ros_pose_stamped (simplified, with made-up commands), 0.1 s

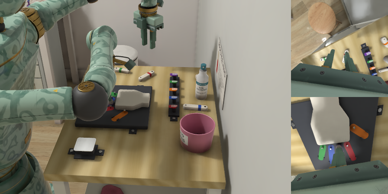R 430 79 43, 1 1 -100, 8 -100 -1, 0. L 547 351 108, 0 1 -100, 76 -65 -1, 32. Base. Camera 639 -901 725, -7 82 -57, 100 7 -2
right_pose: {position: {x: 0.4303, y: 0.0790, z: 0.0429}, orientation: {x: -0.999, y: -0.042, z: -0.006, w: 0.007}}
right_gripper: {position: 0.0000}
left_pose: {position: {x: 0.5474, y: 0.3507, z: 0.1077}, orientation: {x: -0.909, y: -0.417, z: -0.003, w: 0.005}}
left_gripper: {position: 0.0316}
base: {forward: 0.0000, left: 0.0000, turn_left: 0.000}

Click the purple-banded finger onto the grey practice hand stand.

right_pose: {position: {x: 0.4308, y: 0.0791, z: 0.0254}, orientation: {x: -0.999, y: -0.041, z: -0.003, w: 0.006}}
left_pose: {position: {x: 0.5492, y: 0.3513, z: 0.1068}, orientation: {x: -0.909, y: -0.417, z: -0.002, w: 0.005}}
